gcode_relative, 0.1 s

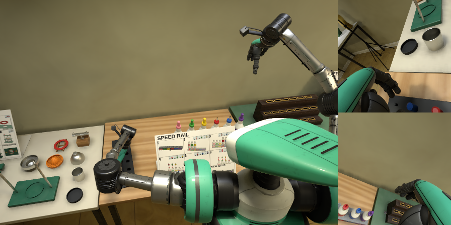R 496 -57 606, 0 0 -100, 100 -9 0, 96, tips 15 -12 123, 21 106 124, 4 106 125, -13 107 122, -28 104 102. L 340 574 85, -1 0 -100, 78 -63 0, 28, tips 15 -26 124, 24 -68 125, 7 -69 125, -10 -40 66, -21 -39 60. Base. Camera -322 283 1049, 75 1 -66, 1 -100 0

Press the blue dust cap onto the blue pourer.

T2 G91 G1 X1.6 Y0.3 Z-5.1 A0.1 B-0.2 C0.0 S28.2
